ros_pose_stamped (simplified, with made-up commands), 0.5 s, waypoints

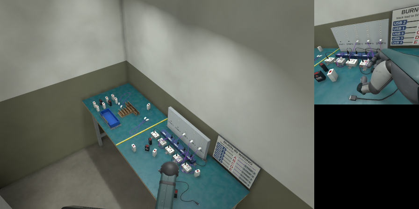R 725 -94 145, 64 42 -65, 55 -83 0, 18, tips 17 23 106, 17 70 107, 6 43 74. Base. Camera -283 22 1617, 76 -2 -65, -1 -100 1
pose: {position: {x: 0.7247, y: -0.0943, z: 0.1446}, orientation: {x: -0.869, y: -0.261, z: -0.403, w: 0.121}}
gripper: {position: 0.0184}
thumb: {thumb_x: 0.0171, thumb_y: 0.0234, thumb_z: 0.1059}
index: {index_x: 0.0169, index_y: 0.0701, index_z: 0.1075}
middle: {middle_x: 0.0063, middle_y: 0.0434, middle_z: 0.0739}
base: {forward: 0.0000, left: 0.0000, turn_left: 0.000}

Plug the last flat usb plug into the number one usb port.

pose: {position: {x: 0.7350, y: -0.0478, z: 0.0680}, orientation: {x: -0.867, y: -0.265, z: -0.403, w: 0.123}}
gripper: {position: 0.0187}
thumb: {thumb_x: 0.0164, thumb_y: 0.0234, thumb_z: 0.1058}
index: {index_x: 0.0174, index_y: 0.0705, index_z: 0.1080}
middle: {middle_x: 0.0063, middle_y: 0.0438, middle_z: 0.0733}
base: {forward: 0.0004, left: 0.0000, turn_left: -0.001}
